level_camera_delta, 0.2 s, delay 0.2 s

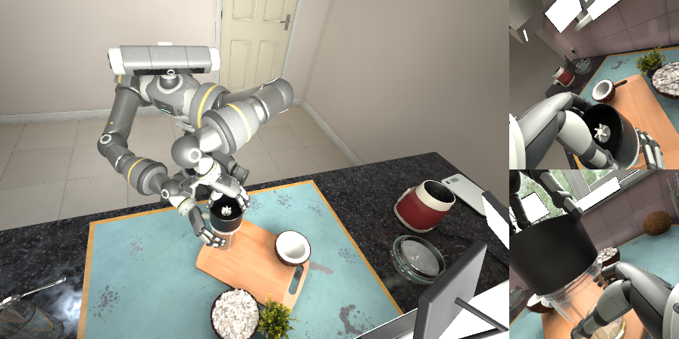R -6 664 405, 94 34 1, 1 -1 -100, 75, tips 12 -6 104, 17 81 105, 3 82 106, -11 81 102, -23 76 91. L -2 547 401, 0 100 0, -100 0 2, 81, tips 14 11 103, 17 -89 104, 3 -89 105, -10 -85 103, -23 -85 88. Camera 754, 9 70 71, 99 -14 0

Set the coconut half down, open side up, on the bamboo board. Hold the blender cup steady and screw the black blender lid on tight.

R500500500500500500485t501537501i499473500m500486499r500493501l500501500 L500510500500500500492t500460502i499521504m501512501r501507501l499500500
